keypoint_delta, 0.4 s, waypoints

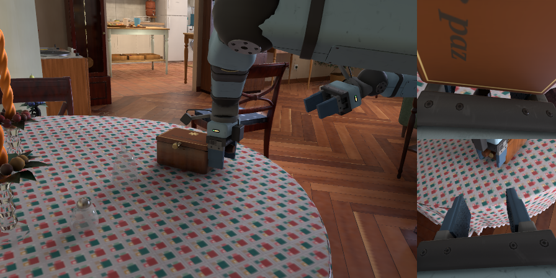R 290 217 916, -89 38 -26, -28 -1 96, 52. L 50 347 860, 0 100 0, 44 0 90, 68. Camera 1142, 1 33 95, 100 -4 0

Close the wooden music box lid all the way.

R500500500 L479500505505500497497500501
